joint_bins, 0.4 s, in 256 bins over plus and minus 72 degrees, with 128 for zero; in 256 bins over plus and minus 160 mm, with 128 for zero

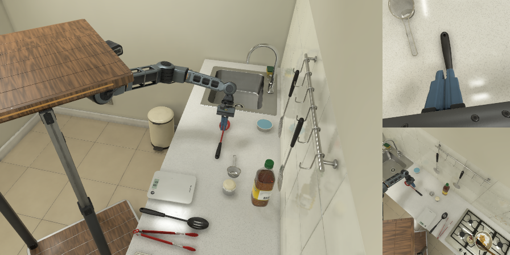R joints -20 78 94 67 71 83 91, 875 -208 120, -35 -32 -88, -71 71 3, 5. Torso joints 494. Camera 96 -1115 1179, 40 63 -67, 85 -53 1

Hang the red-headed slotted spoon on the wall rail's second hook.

127 121 129 135 129 121 125 135 128
